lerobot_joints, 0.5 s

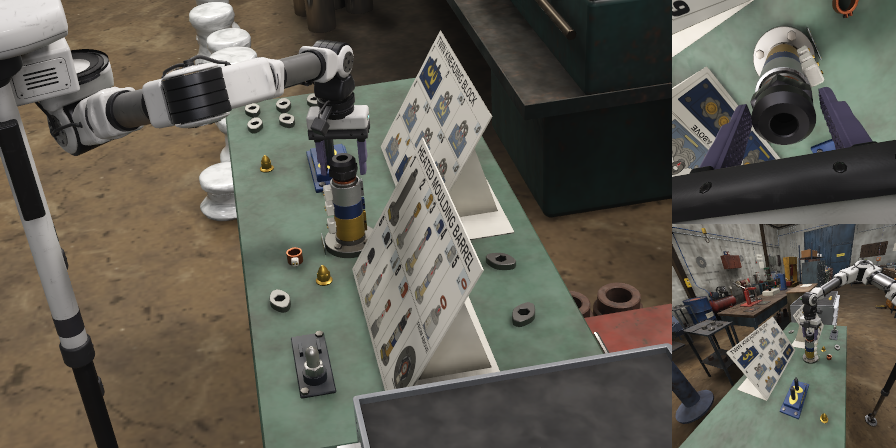R joints 69 112 -99 114 -72 74 159, 681 -98 173, 1 0 -100, -88 48 0, 64. Torso joints 674. Base. Camera 128 -1751 1166, 25 80 -54, 93 -36 -10
{"j1.pos": 68.9, "j2.pos": 112.4, "j3.pos": -98.5, "j4.pos": 113.7, "j5.pos": -72.3, "j6.pos": 73.5, "j7.pos": 159.4, "grip.pos": 58, "t1.pos": 674.0, "forward.pos": 0.0, "left.pos": 0.0, "turn_left.pos": 0.0}

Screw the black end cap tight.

{"j1.pos": 69.9, "j2.pos": 106.7, "j3.pos": -94.3, "j4.pos": 113.9, "j5.pos": -76.7, "j6.pos": 79.0, "j7.pos": 101.2, "grip.pos": 58, "t1.pos": 674.4, "forward.pos": 0.0, "left.pos": 0.0, "turn_left.pos": 0.0}
